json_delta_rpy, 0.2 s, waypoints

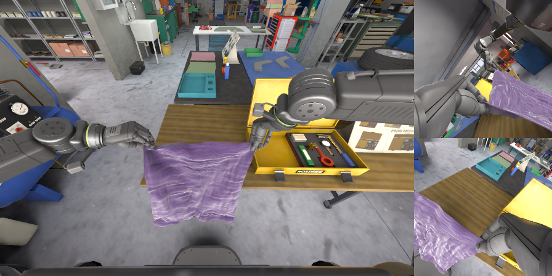R 394 -136 1098, -30 21 -93, 95 -2 -31, 0, tips 12 35 105, 15 42 105, 2 39 106, -11 39 102, -23 40 91. L 397 171 1097, 20 -57 -79, -14 79 -60, 0, tips 10 -33 106, 15 -41 105, 2 -40 106, -10 -38 102, -23 -40 92. Base. Head 0 48. Camera 133 1 1421, 67 0 -74, 0 -100 0

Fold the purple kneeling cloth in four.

{"right": {"position": {"x": 70.8, "y": -1.5, "z": -13.2}, "rotation": {"roll": 0.0, "pitch": -15.4, "yaw": 0.0}, "thumb": {"thumb_x": 3.0, "thumb_y": 19.4, "thumb_z": -7.9}, "index": {"index_x": 1.8, "index_y": -12.3, "index_z": -4.9}, "middle": {"middle_x": 1.6, "middle_y": -6.5, "middle_z": -3.5}, "ring": {"ring_x": 0.0, "ring_y": 0.7, "ring_z": 0.0}, "little": {"little_x": 0.2, "little_y": -0.1, "little_z": 0.0}}, "left": {"position": {"x": 70.5, "y": -0.3, "z": -14.1}, "rotation": {"roll": -0.9, "pitch": -8.4, "yaw": 5.1}, "thumb": {"thumb_x": 5.6, "thumb_y": -23.1, "thumb_z": -9.8}, "index": {"index_x": 2.1, "index_y": 12.0, "index_z": -5.4}, "middle": {"middle_x": 1.8, "middle_y": 6.9, "middle_z": -3.7}, "ring": {"ring_x": 0.0, "ring_y": -0.5, "ring_z": -0.1}, "little": {"little_x": 0.3, "little_y": -0.3, "little_z": -0.3}}}
